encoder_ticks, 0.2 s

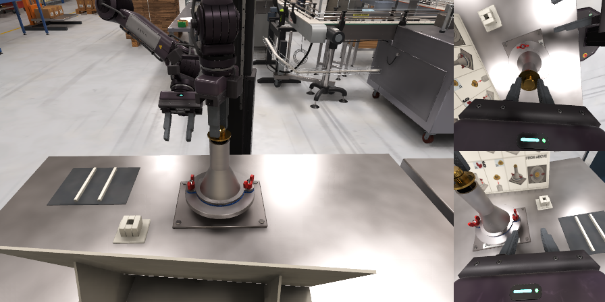R joints 8 32 -72 95 42 -41 -143, 446 -84 918, 76 6 -64, 8 -100 0, 47. L joints 91 4 -127 68 -56 13 -126, 534 42 1001, 0 0 -100, -97 23 0, 33. Torso joints 945. Base. Camera 1079 142 1296, -83 -13 -54, -15 99 0
2137,2409,1228,3134,2522,1585,423,47,3078,2096,608,2817,1413,2200,613,33,945,0,0,2048

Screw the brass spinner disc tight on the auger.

2137,2408,1228,3134,2522,1585,423,47,3039,2115,682,2795,1355,2151,867,33,945,0,0,2048
